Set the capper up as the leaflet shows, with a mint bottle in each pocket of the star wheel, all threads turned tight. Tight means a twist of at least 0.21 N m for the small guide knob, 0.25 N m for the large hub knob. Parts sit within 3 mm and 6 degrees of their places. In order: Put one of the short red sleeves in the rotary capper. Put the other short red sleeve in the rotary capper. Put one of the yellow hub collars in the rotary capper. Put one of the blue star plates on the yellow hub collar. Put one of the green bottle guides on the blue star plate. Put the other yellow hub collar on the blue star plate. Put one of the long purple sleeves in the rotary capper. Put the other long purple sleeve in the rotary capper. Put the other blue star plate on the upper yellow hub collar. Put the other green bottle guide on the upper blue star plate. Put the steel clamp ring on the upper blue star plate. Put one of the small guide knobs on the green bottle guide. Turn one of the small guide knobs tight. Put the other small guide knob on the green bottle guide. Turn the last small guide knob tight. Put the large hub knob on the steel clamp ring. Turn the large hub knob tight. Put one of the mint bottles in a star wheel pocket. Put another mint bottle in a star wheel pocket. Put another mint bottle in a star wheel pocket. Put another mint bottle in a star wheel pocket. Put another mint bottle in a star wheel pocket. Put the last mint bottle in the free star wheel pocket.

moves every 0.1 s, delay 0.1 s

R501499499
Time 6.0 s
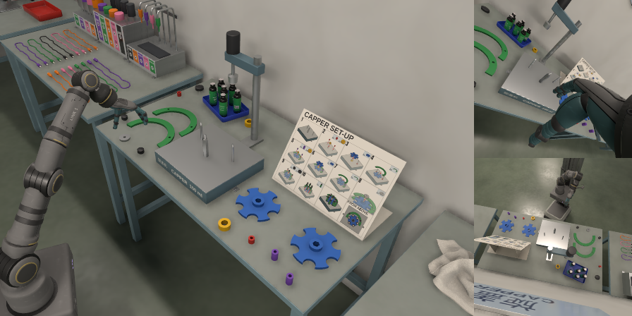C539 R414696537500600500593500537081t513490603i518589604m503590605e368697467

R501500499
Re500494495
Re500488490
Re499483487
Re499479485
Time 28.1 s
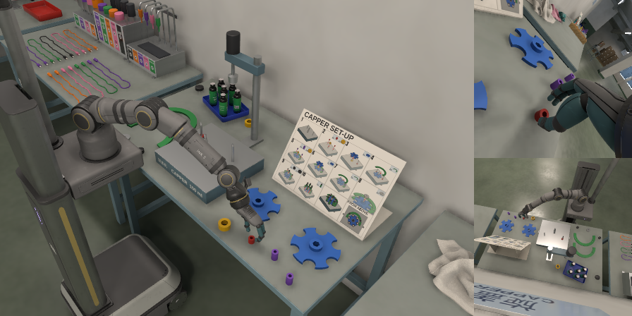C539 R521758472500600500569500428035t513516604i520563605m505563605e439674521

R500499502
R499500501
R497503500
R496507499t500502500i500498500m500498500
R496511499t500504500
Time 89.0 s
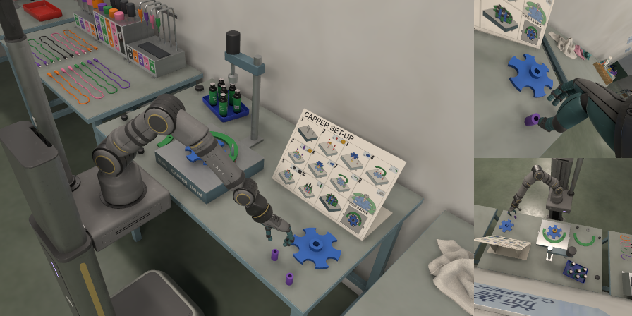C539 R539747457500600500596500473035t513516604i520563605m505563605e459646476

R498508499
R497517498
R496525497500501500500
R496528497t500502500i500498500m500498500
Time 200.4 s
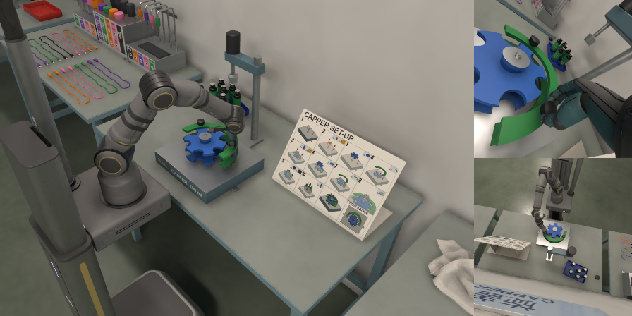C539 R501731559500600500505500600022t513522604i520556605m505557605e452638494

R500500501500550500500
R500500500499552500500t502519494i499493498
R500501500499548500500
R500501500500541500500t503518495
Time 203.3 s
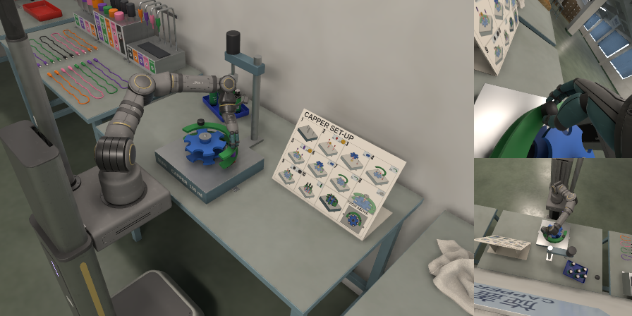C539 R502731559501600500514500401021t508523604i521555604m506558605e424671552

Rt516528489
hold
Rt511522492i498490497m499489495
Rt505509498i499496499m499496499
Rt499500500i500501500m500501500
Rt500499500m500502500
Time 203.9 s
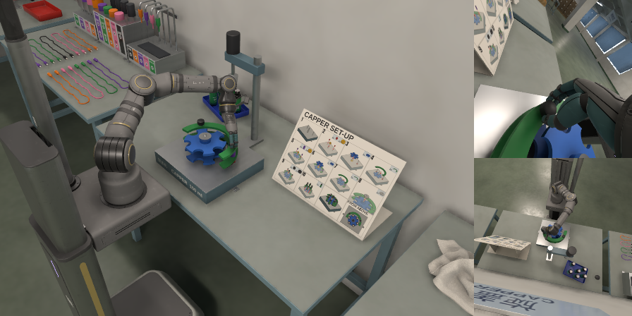C539 R501731559501600500512500401022t509523604i521557605m506558605e425672552

Rt500498500i500501500m501502500
Rt501498500i500502500m500502500
Rt501494500i500505500m500505500
Rt503493500i499507500m500505500
Ri499504500
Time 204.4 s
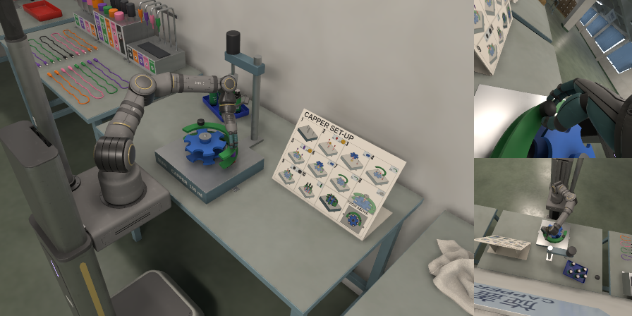C539 R501731559500600500511500401029t509519604i521560605m506561605e425672552

Rt503497500
R501499499
R502490499500498501500
R504480497500494501500t501499500i500501500m499501500
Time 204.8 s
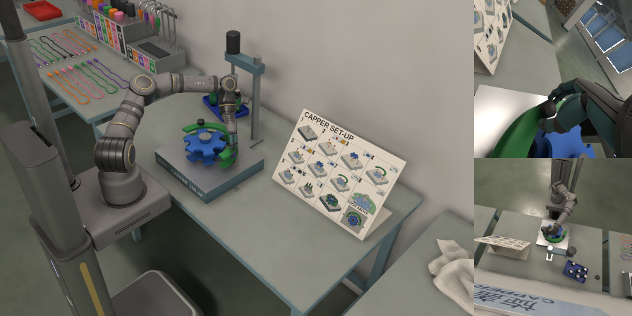C539 R501731559500600500511500401038t512514604i520565605m506565605e425672552

R511475493500487500500
R520477487500481500500t500498500i500502500m500502500
R528483481500477500500
R533489478500476500500t500498500i500502500m500502500
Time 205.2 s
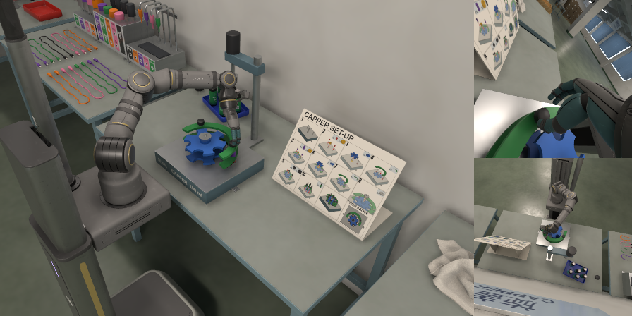C539 R504724557500600500522500402040t513513604i520566605m505566605e424668551

R534494477500475500500
R533496478500475500500t500498500i500502500m500502500
R533496478500475499500e506489493
R533496478500475499500t500498500i500502500m500502500e508488492
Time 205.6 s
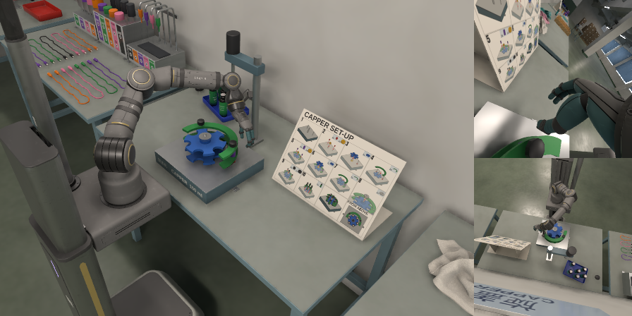C539 R515721550499600500548500412044t512511604i520567605m505568605e426663549

R530497480500475499500e508487491
R525497484500476500500
R516498489500482500500
hold
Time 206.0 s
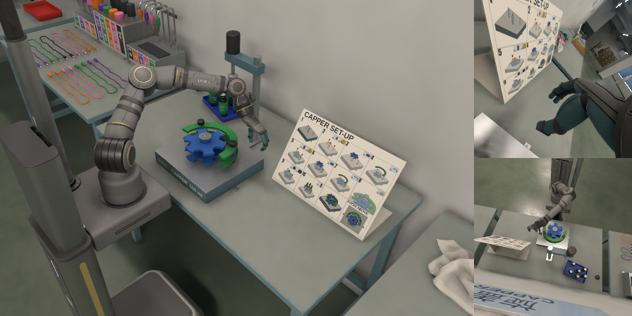C539 R525720544500600500571500429048t512509604i520569605m505570605e429659546

hold
hold
hold
B501502503
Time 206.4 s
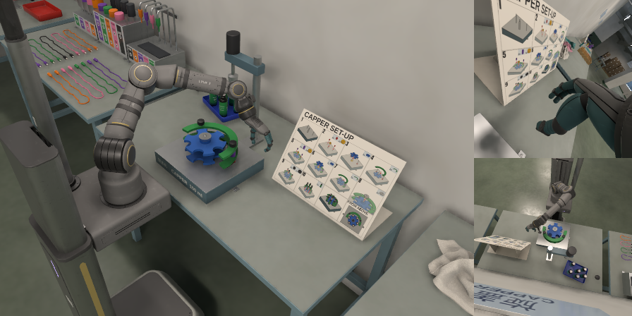C539 R527720543500600500577500436048t512509604i520569605m505570605e429657544

B504508514
B509518530
B513529546
B517538559
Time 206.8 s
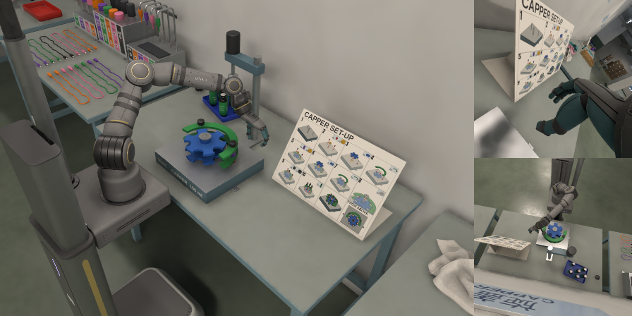C539 R522720553500600500580500440048t512509604i520569605m505570605e426657548

B519543569
B520546574
B520546575
B519544571
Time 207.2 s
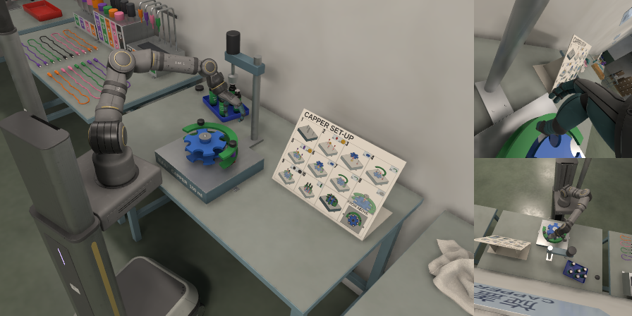C539 R502720588500600500589500454048t512509604i520569605m505570605e406657568

B517539562
B513531549
B509521534
B505510518
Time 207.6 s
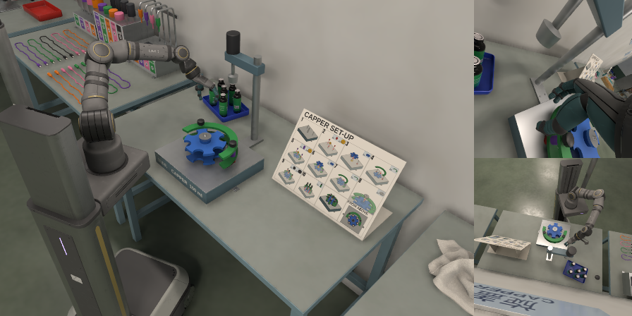C539 R474720620500600499596500471048t512509604i520569605m505570605e384657583

B506504511
R502500499 B514504519
B526509535
B538515551
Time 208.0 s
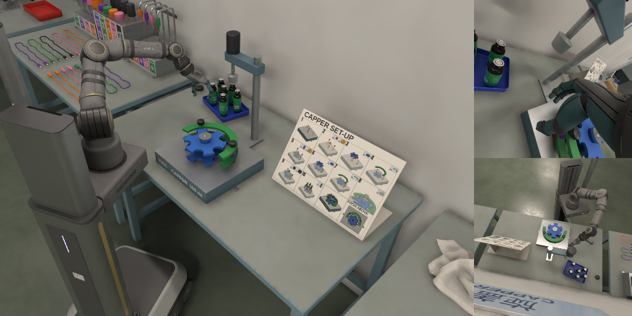C539 R466720630500600500597500477048t512509604i520569605m505570605e378657587

B547519563
B552521572
B554522575
B553522574
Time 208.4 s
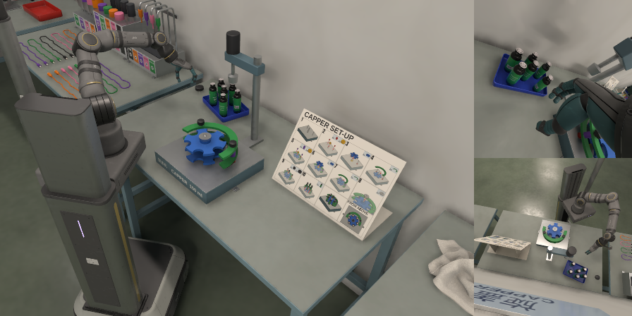C539 R443720664500600500600500495048t512509604i520569605m505570605e366657604

B549521569
B542518560
B533514547
B522508531
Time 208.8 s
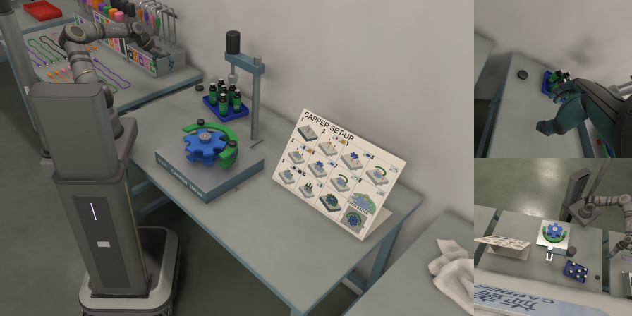C539 R413720693500600499599500513048t512509604i520569605m505570605e348657621

B510503514
hold
hold
hold
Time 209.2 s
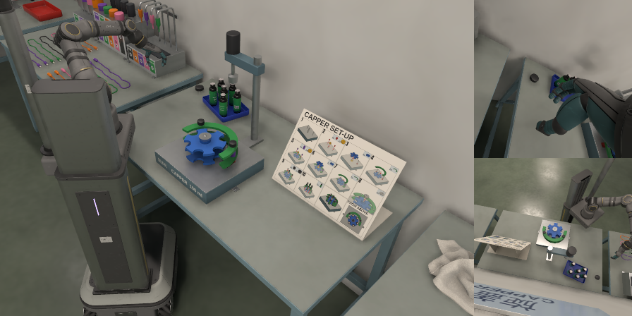C539 R407720698500600500599500517048t512509604i520569605m505570605e342657625

hold
R509507505500496500500t500499500i500501500
R520514510500492500500t500498500i500502500m500502500
R533523517500486500500
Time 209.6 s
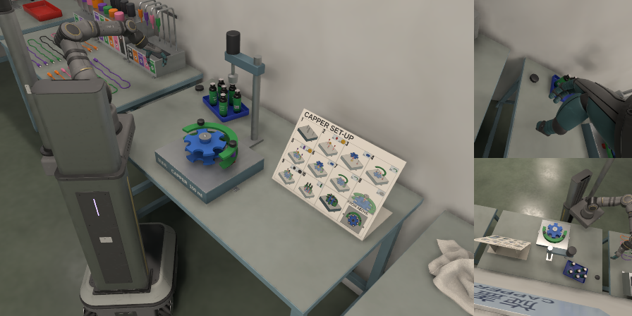C539 R408721699500600500598500519048t512509604i520570605m505570605e343657625

R541530522500482500500t500498500i500502500
R546533524500479500500
R547535525501478500500t500498500i500502500m500502500
R548535525501477500500
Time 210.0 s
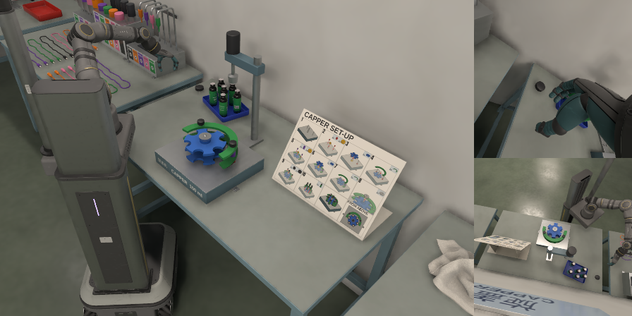C539 R420731706500600499593500538052t512507604i520572605m505572605e352659632

R547535525501477501500
R547534524501477500500t500499500i500501500
R546534524501477500500t500498500i500502500m500502500
R545534524501477500500
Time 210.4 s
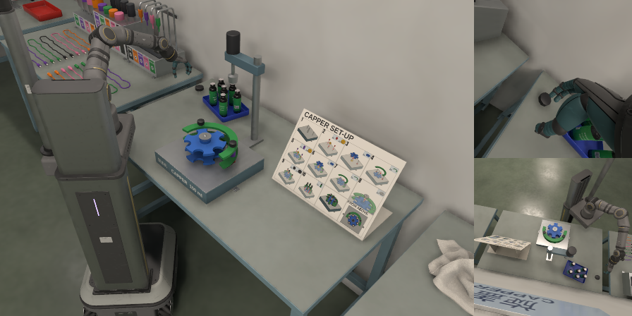C539 R436742714500600499580501560055t512506604i520573605m505573605e371664638

R544533523501478501500
R538531520501481501500
R530527515501485500500
R518518509501491500500
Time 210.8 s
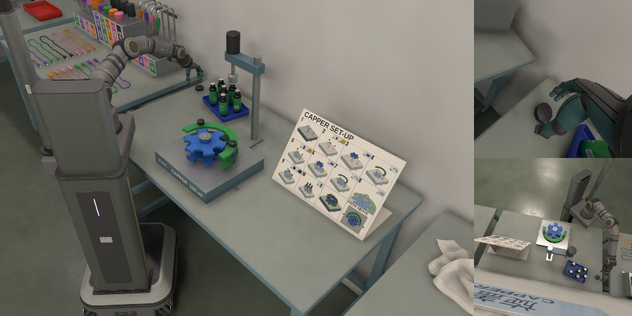C539 R449753721500600499564501577058t512504604i520575605m505575605e391676640

R509510504
R503503501
hold
hold
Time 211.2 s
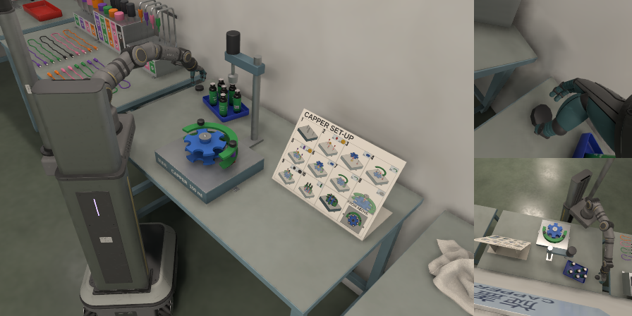C539 R452757723500600499559500581058t512504604i520575605m505575605e398684639

R503505498
R505510496t500501500i500498500m500498500
R506517496
R504519497t501504500i500496500m500497500
R501516499t501506500i500494500m500495500
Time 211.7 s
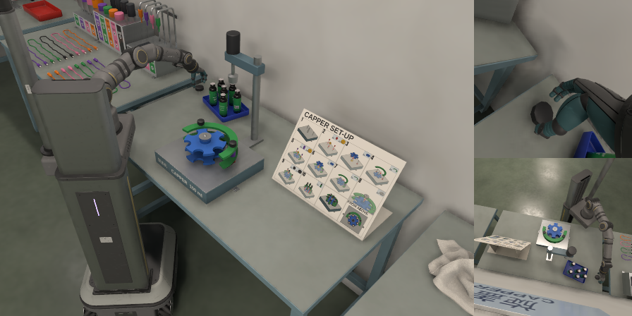C539 R454759722500600500559500580056t512505604i520573605m505574605e399685638

R500511499t500506500i500494500
Rt500506500i500494500m500495500
Ri500495500m500495500
Rt500504500i500495500
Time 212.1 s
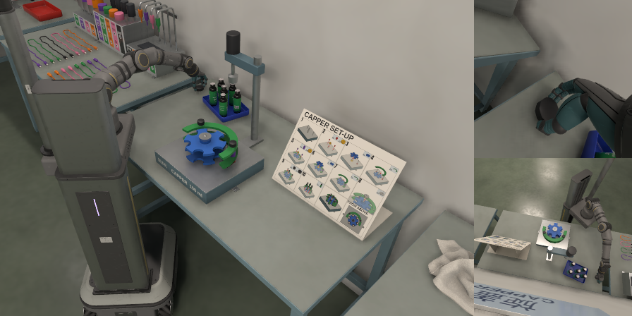C539 R454764722500600500559500581044t513511604i520567605m505569605e400688638

Rt500499500i499500500m500496500
R500500500t500504500i499499500m500499500
Rt501511499i499496500m500497500
Rt501519497i499492499m500494498
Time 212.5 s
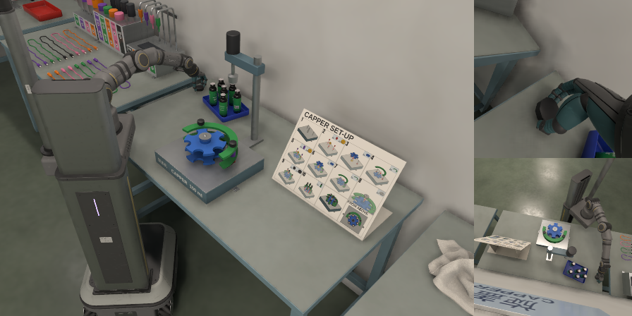C539 R454764722500600500559500581042t513511604i520565605m505565605e400688638

Rt501518497i499491499m500493498
Rt501518497i499489499m500491498
R500500500
R501495497i499490498
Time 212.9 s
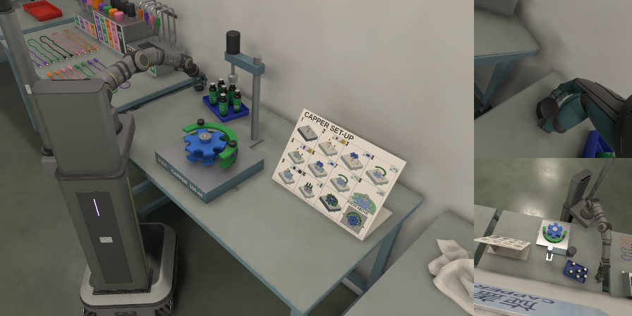C539 R454764722500600500559500581039t512514604i520565605m505565605e400689638

R501485491500499500500
R503474479
R505465464501498500500
R506462450
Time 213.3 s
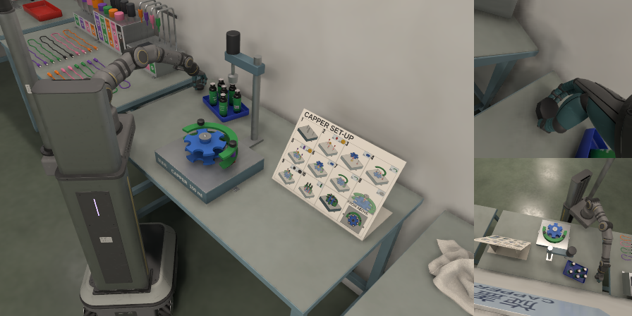C539 R454760719500600500559500581039t512513604i520564605m506565605e399682638

R507461441500498500500
R506462438
R507463436
R507465436
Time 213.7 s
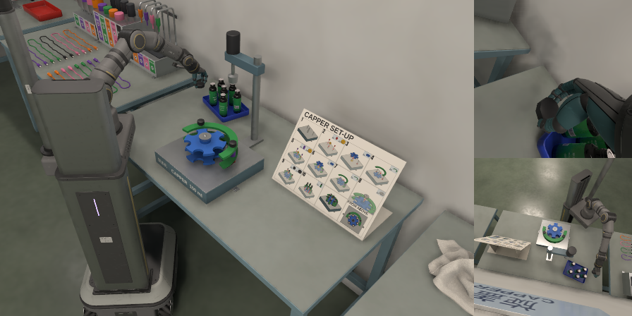C539 R457748702500600501558499582039t512513604i520564605m506565605e402659628

R508466435
R508468435
R509470434
R509473433499502501500
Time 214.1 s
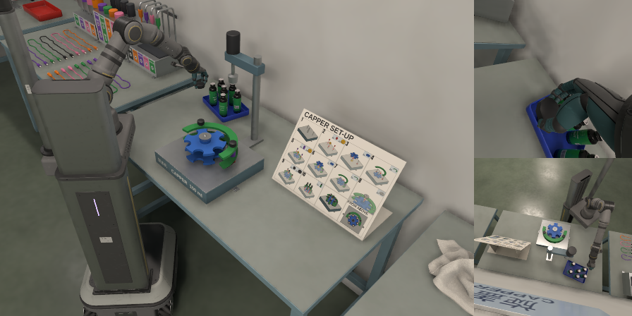C539 R460737681501600501557499582039t512513604i520564605m506565605e404644612

R510475431499503501500
R510478430499504501500
R510480429500504500500e483481461
R509483429500505500500
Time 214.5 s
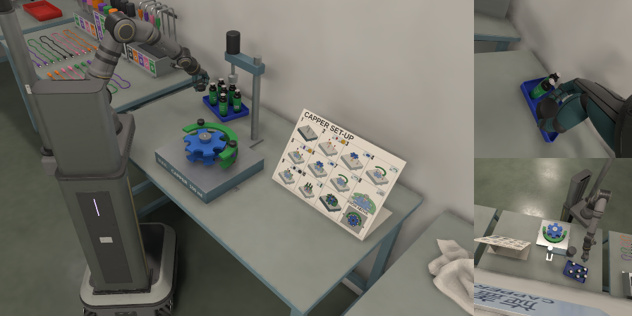C539 R462729662500600500559500581039t512513604i520564605m506565605e402635595

R509486429500506500500
R509488428499507500500
R510490428499507501500
R510491428500508501500
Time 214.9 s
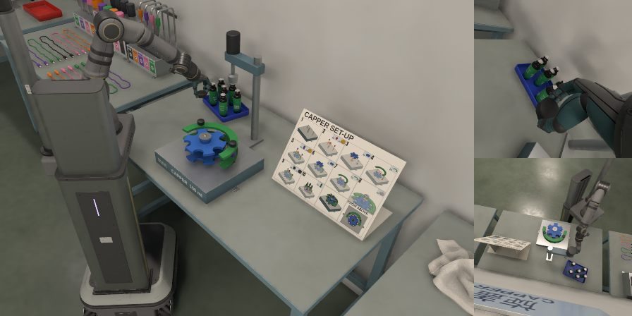C539 R466724635500600500564499577039t512513604i520564605m506565605e395630585

R510491428500508501500
R509492429500509500500
R509492429499509500500
R509493429499509500500
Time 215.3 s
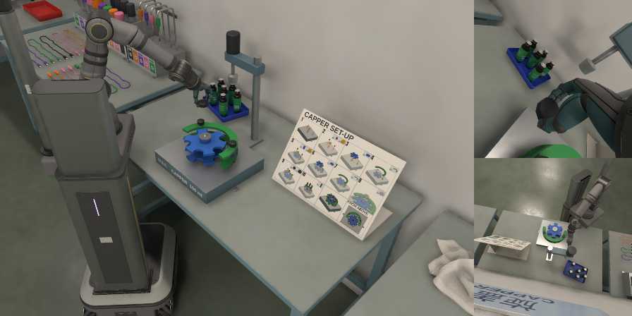C539 R470720612500600501571500571039t512513604i520564605m506565605e390628580

R510493428499510500500
R510494428500509500500
R510495429500509500500
R509499436500508500500
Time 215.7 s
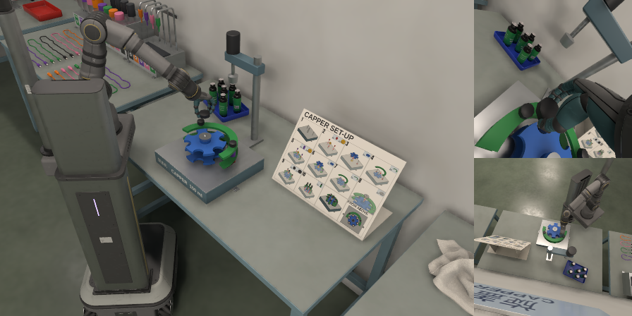C539 R473718588500600500578500563039t512513604i520564605m506565605e390628576

R507505447499507500500
R505508464
R502506481
hold
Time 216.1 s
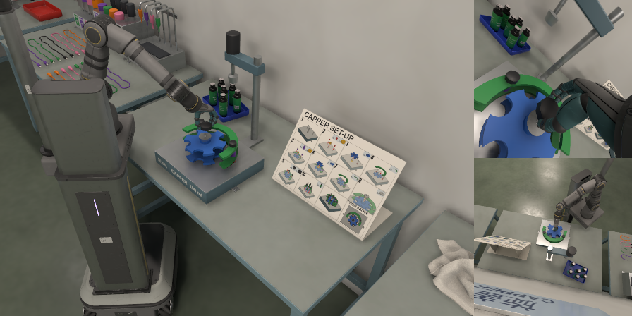C539 R476719569500600500583500556039t512513604i520564605m506565605e394629573

R500500499
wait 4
R500499502
hold
hold
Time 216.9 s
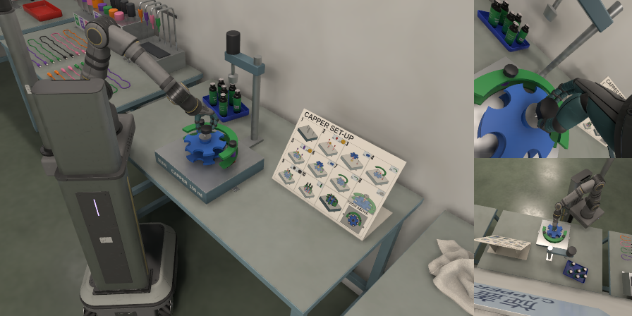C539 R476720567500600500583500556039t512513604i520564605m506565605e395630572

R500500502
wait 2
R498502501
R496504501500501501500
R495506501
R496506501
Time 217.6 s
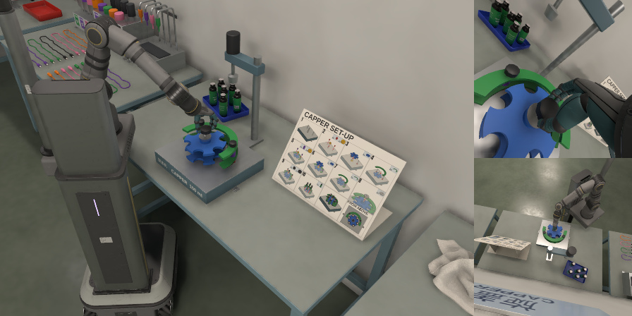C539 R475721567500600500583500556039t512513604i520564605m506565605e395630572

R498506501
R499506501
hold
R500502502
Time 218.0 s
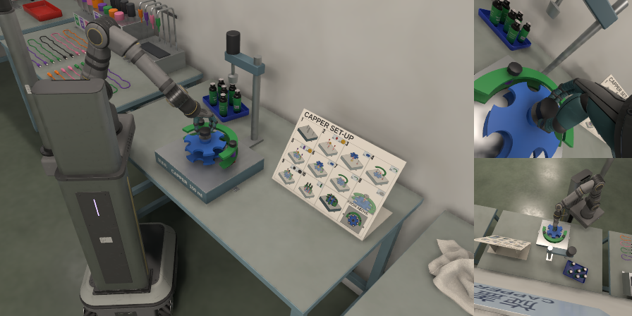C539 R475723567499600500583501555039t512513604i520564605m506565605e395630572

hold
Rt502518497i500491499m499492498
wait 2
Rt501510499i499496499m500496499
R500501501t500501500i499500500m501500500
Rt500499500i500501500m500501500
Rt500499500i500502500m500502500
Rt500499500i500502500m500502500
R500500501t500498500i500503500m500503500
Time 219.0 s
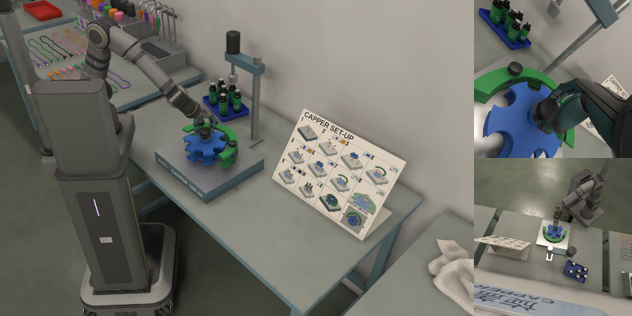C539 R475723567499600500583501555042t512511605i520565605m505566605e395630572

Rt501496500i500505500m500504500
Rt501497500i500504500
Rt501499500
hold
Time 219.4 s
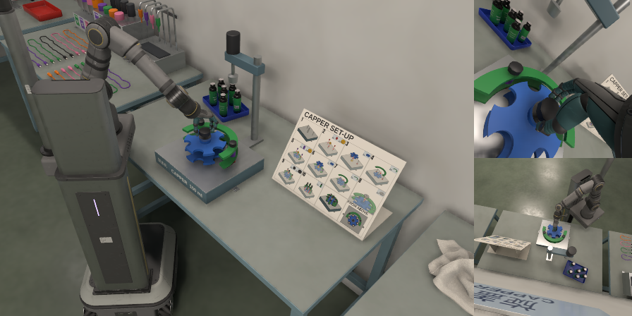C539 R475723567499600500583501555049t512508605i520570605m505570605e396630572

Rt500498500i500503500m500503500
R502500502
R503500503t500495500i500505500m500505500
R504500503
R504500503t500495500i500504500m500504500
